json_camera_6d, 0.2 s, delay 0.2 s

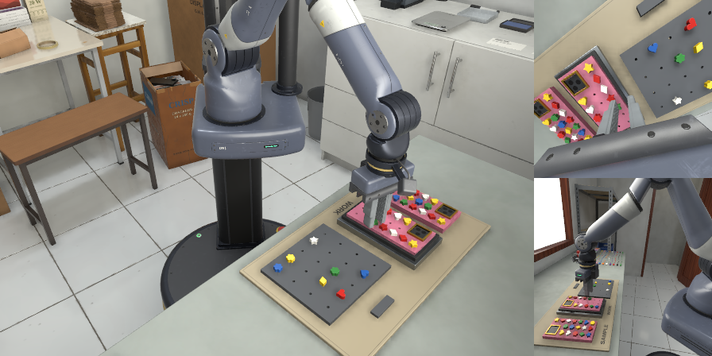R 210 78 876, 1 81 59, -87 30 -40, 19. Base. Camera 1470, -1 -81 -59
{"arm": {"position": [0.210, 0.078, 0.876], "rotation": [0.495, 0.507, -0.705, -0.869, 0.296, -0.397], "gripper": 0.019}, "base": [0.000, 0.000, 0.000]}

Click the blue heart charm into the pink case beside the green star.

{"arm": {"position": [0.184, 0.127, 0.817], "rotation": [0.640, 0.449, -0.624, -0.768, 0.380, -0.515], "gripper": 0.022}, "base": [0.000, 0.000, 0.000]}
